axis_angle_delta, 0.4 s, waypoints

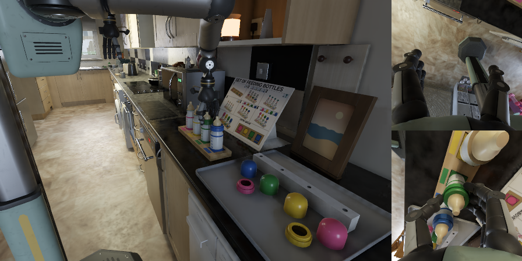R 566 -159 1043, 0 0 -100, 97 23 0, 49, tips 0 -34 144, 23 21 146, 0 33 146, -23 23 146. L 363 320 1299, 0 1 -100, 0 -100 -1, 126, tips 0 76 145, 23 -74 147, 0 -74 147, -23 -74 147. Base. Camera -18 -794 1331, 59 72 -37, 77 -63 0

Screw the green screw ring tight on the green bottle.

right position: 0.0 0.0 0.1; rotation: -0.10 0.54 -0.84 0.6; gripper: 5.2; thumb: 0.0 -0.1 0.0; index: 0.0 0.1 0.0; middle: 0.0 0.1 0.0; ring: 0.0 0.1 0.0
left position: 0.1 0.0 0.0
base: 0.0 0.0 0.0
